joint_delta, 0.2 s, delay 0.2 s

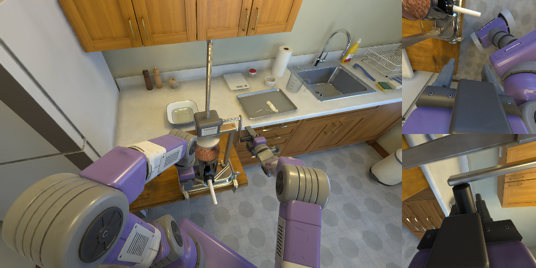R joints -31 66 -24 92 -35 -55 -70, 628 141 287, 67 72 -16, 12 12 99, 32. L joints 54 -21 43 141 -7 50 -53, 243 235 346, 0 0 -100, -71 -71 1, 64. Torso joints 399. Camera 33 40 967, 53 33 -78, 53 -85 0

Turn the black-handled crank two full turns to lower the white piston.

R508598530224440672621492 L499499499501501500499500
